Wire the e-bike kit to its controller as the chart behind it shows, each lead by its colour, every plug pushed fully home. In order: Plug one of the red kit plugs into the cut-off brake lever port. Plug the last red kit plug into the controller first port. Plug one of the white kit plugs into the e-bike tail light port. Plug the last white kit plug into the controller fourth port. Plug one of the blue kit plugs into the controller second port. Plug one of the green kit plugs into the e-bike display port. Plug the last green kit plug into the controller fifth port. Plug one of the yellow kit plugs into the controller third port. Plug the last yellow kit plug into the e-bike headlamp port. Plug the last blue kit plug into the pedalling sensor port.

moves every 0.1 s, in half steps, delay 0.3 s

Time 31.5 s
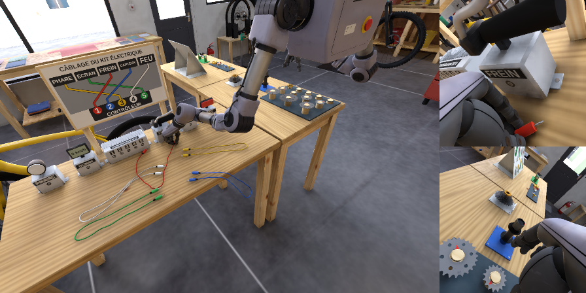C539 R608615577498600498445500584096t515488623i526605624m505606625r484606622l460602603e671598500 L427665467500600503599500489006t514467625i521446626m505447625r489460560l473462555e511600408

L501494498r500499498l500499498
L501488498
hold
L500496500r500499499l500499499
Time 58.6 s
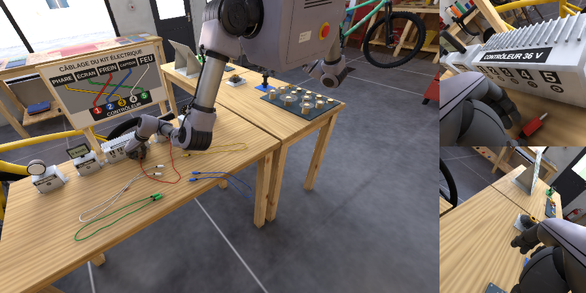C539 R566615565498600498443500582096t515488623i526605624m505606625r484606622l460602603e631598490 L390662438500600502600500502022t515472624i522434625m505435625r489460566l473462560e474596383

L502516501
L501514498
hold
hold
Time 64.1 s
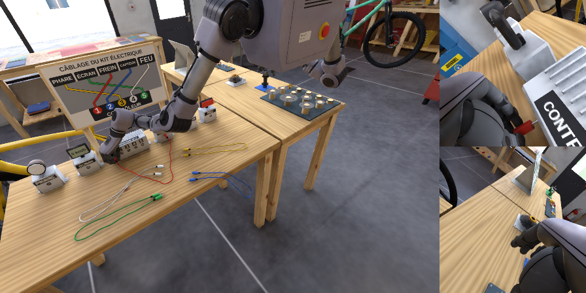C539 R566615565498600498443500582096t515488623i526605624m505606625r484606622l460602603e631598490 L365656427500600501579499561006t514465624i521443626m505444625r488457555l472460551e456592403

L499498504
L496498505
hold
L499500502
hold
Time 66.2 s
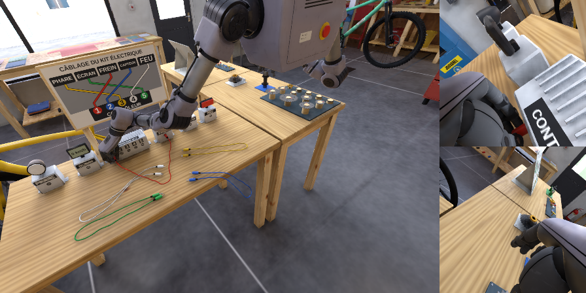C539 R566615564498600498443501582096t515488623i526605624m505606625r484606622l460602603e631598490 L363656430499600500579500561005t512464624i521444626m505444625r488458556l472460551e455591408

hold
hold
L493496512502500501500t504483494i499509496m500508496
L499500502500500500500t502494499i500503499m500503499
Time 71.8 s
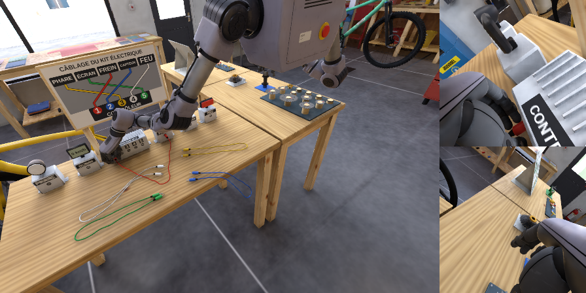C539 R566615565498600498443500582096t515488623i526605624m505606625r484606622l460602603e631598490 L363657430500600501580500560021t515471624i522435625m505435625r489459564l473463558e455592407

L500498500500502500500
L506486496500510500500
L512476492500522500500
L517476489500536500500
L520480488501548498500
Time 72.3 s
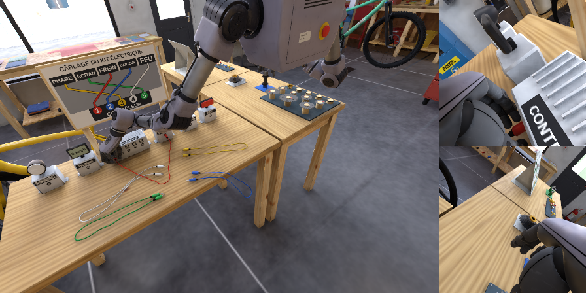C539 R566615565498600498443500582096t515488623i526605624m505606625r484606622l460602603e631598490 L363657431500600501581500559023t515472624i522434625m505434625r489460566l473462560e455592407

L519484490503554499500
L516486491503554499500
L518488492500554500500
L517490494502554501500
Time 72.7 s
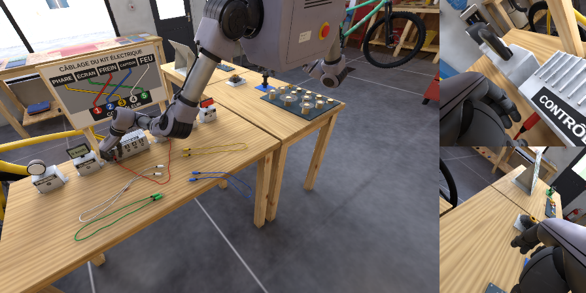C539 R566615565498600498443500582096t515488623i526605624m505606625r484606622l460602603e631598491 L367652428500600501593500536023t515472624i522434625m505434625r489460566l473462560e458591392

L518492492503556499500
L516492491501554498500
L516492493501554498500
L515492495503554499500
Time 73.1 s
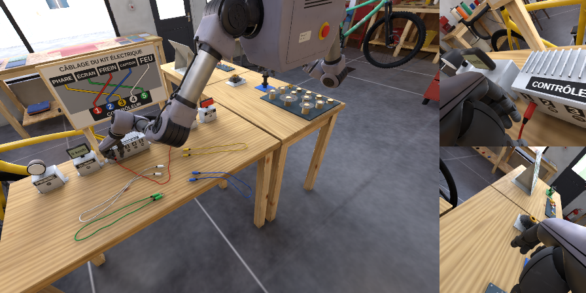C539 R566615565498600498443500582096t515488623i526605624m505606625r484606622l460602603e631598491 L371650427500600501600500496023t515472624i522434625m505434625r489460566l473462560e458584375

L514492492503554499500
L514494492502556501500
L513494494503554499500
L515494495501554498500
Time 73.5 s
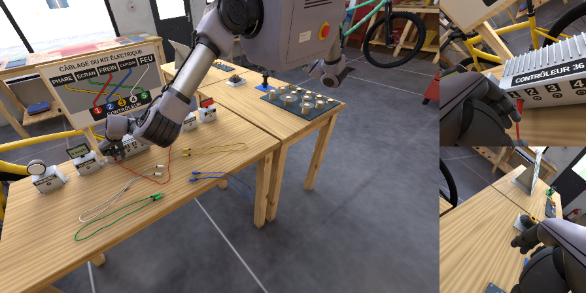C539 R566615565498600498443500582096t515488623i526605624m505606625r484606622l460602603e631598491 L375648425501600501590499456023t515472624i522434625m505434625r489460566l473462560e455573364

L514492492500554500500
L514492492500554500500
L514492492501554498500
L515490495501556498500
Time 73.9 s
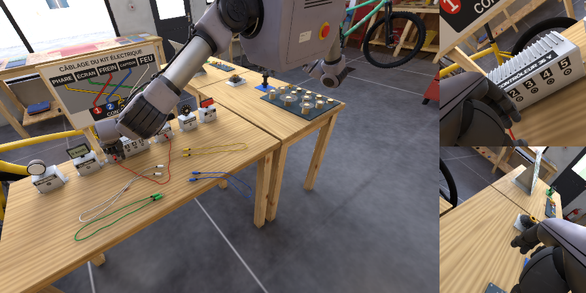C539 R566615565498600498443500582096t515488623i526605624m505606625r484606622l460602603e631598490 L378647424502600501564499423023t515472624i522434625m505434625r489460566l473462560e449561359

L514490497501554498500
L514492497501552498500
L512494496501546498500
L508496497501534498500
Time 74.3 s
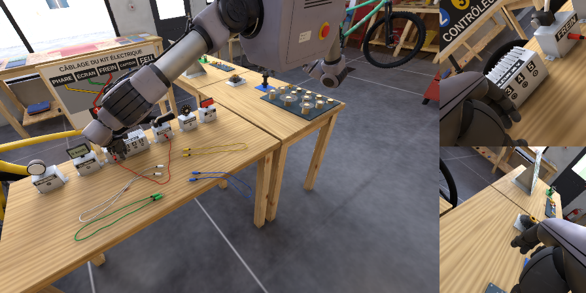C539 R566615565498600498443500582096t515488623i526605624m505606625r484606622l460602603e631598490 L382645422501600500527499404023t515472624i522434625m505434625r489460566l473462560e442553361

L505498498501518498500
hold
hold
hold
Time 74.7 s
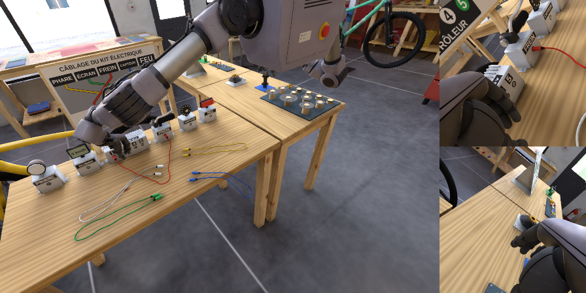C539 R566615565498600498443500582096t515488623i526605624m505606625r484606622l460602603e631598490 L384644422502600500494500400023t515472624i522434625m505434625r489460566l473462560e441556365

B499499500
B492494500
L500500500 B480486501
B468478501
B461473501
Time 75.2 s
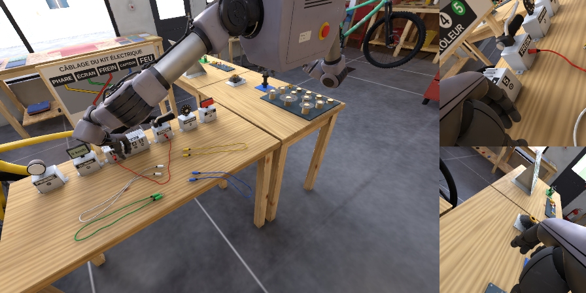C539 R566615565498600498443500582096t515488623i526605624m505606625r484606622l460602603e631598490 L385644422502600500492500400023t515472624i522434625m505434625r489460566l473462560e441556365

B462473501
B467477501
B479485501
hold
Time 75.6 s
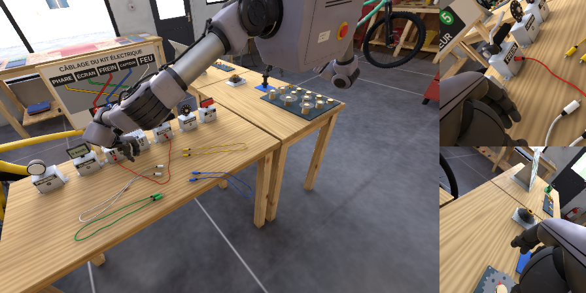C539 R580615560498600498443501582096t515488623i526605624m505606625r484606622l460602603e645598486 L399644416503600500492500400023t515472624i522434625m505434625r489460566l473462560e455557360

hold
hold
hold
hold
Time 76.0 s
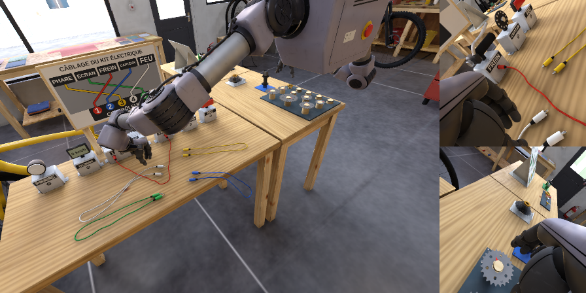C539 R592615556498600498442501582096t515488623i526605624m505606625r484606622l460602603e657598482 L411644411502600500492500400023t515472624i522434625m505434625r489460566l473462560e467556355

L500500500
hold
hold
L514526497
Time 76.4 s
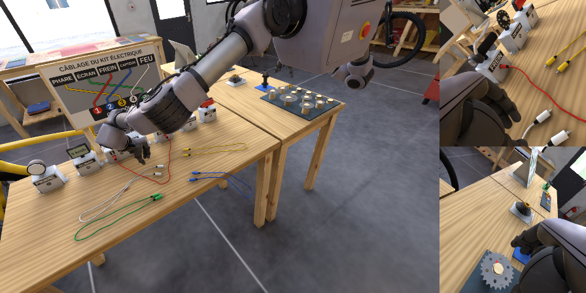C539 R590615556498600498442500582096t515488623i526605624m505606625r484606622l460602603e656598482 L410644412502600500492500400023t515472624i522434625m505434625r489460566l473462560e466556356

L526552495
L534568494
L530568494
L517560496
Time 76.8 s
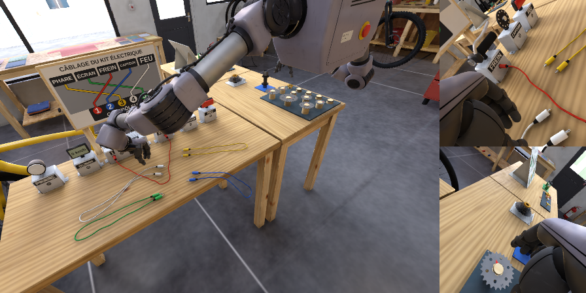C539 R590615556498600498442500582096t515488623i526605624m505606625r484606622l460602603e656598482 L410646411502600500492500400023t515472624i522434625m505434625r489460566l473462560e467558356

L504546500
L500530500
L501520498497500501500
L501510498
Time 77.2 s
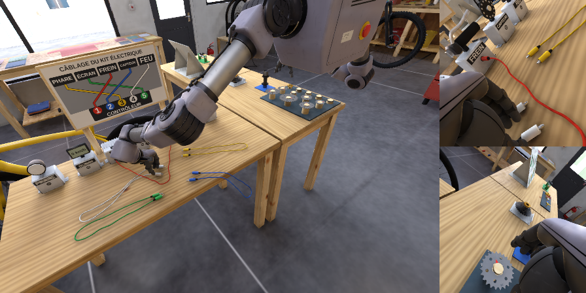C539 R590615556498600498442500582096t515488623i526605624m505606625r484606622l460602603e656598482 L416660410503600500492500400023t515472624i522434625m505434625r489460566l473462560e473569359

L500504500
hold
Lt499499500
Li500501500m500501500
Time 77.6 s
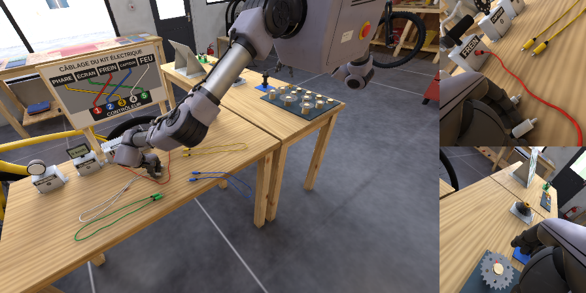C539 R590615556498600498442500582096t515488623i526605624m505606625r484606622l460602603e656598482 L416665410502600499492499400023t516472624i522434625m505434625r489460566l473462560e474573362

L503502499t499495500i500504500m500504500
hold
L500502500t499495500i500504500m500504500
Lt500494499i500504500m500504500
L501504503t500494499i500504500m500504500
Li500504500m500504500
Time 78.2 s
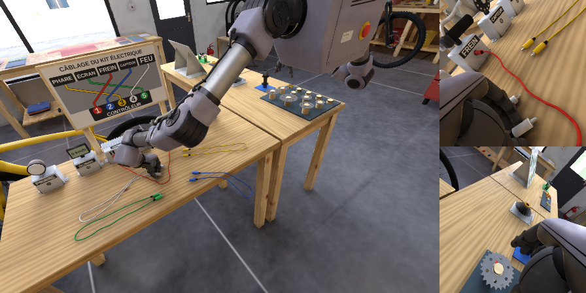C539 R590615556498600498442500582096t515488623i526605624m505606625r484606622l460602603e656598482 L417665410502600499492499400018t515470625i522437625m505438625r489460566l473462560e474573362

Lt500495500i500505500m500504500
Lt500501500i500499500m500504500
L503506499i500499500m500505500
L503506499t500496499i500503499m500501500
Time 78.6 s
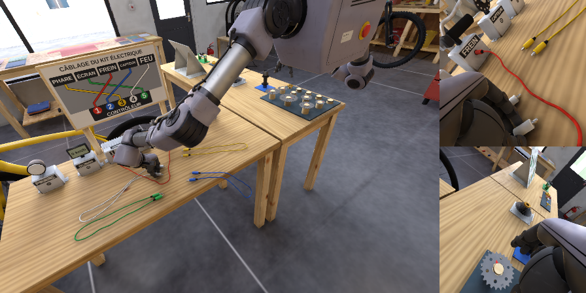C539 R590615556498600498442500582096t515488623i526605624m505606625r484606622l460602603e656598482 L416665410502600499492499400010t515466624i521441625m505442625r489460566l473462560e474573362

L503504499t500492498i500506499m500501499r500500499l500500499
L503502499t501487496i499507498m500502498r500500497l500500497
Lt501486496i499507498m500504498
L503500499r500500497
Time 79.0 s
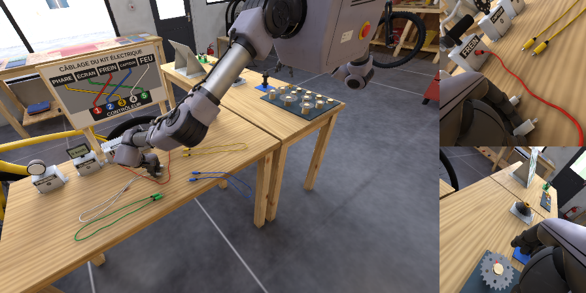C539 R590615556498600498442500582096t515488623i526605624m505606625r484606622l460602603e656598482 L416665410502600499492499400009t515467624i521442625m505446625r489460566l473462560e474573362

Lt501488497r500500497l500500498
Ll500500498
Lr500500497l500500498
Lr500499497l500500498
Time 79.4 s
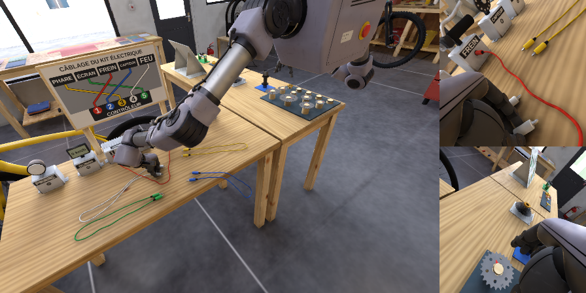C539 R590615556498600498442500582096t515488623i526605624m505606625r484606622l460602603e656598482 L416665410502600499492499400006t515465624i521443626m505444625r489460563l473462557e474573362

L500498500
L503482503500490500500t502489496r500499498l500499498
L510466508500480500500
L518464514500464500500r500499498l500499498
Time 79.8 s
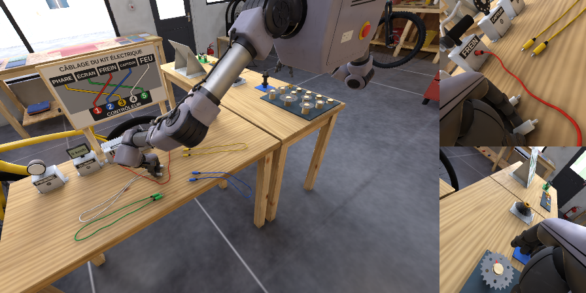C539 R590615556498600498442500582096t515488623i526605624m505606625r484606622l460602603e656598482 L417665410502600499492499400006t515465624i521443626m505444625r489460559l473462555e474573362

L526474523500450500500
L529484526500448500500
L529488526502448501500r500499499l500499499
L529490526502450501500
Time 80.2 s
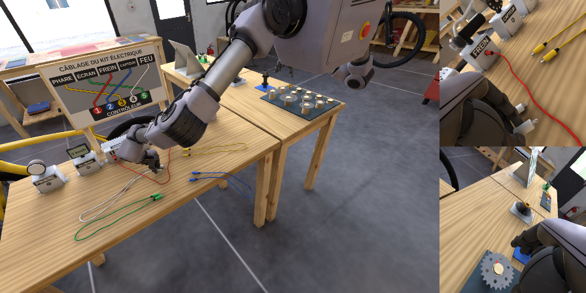C539 R590615556498600498442500582096t515488623i526605624m505606625r484606622l460602603e656598482 L418659412502600499508498400006t515465624i521442626m505444625r488459557l473462553e474565353

L527494525502452501500
L524496526502448501500
L527496525501446503500
L527494525499444502500
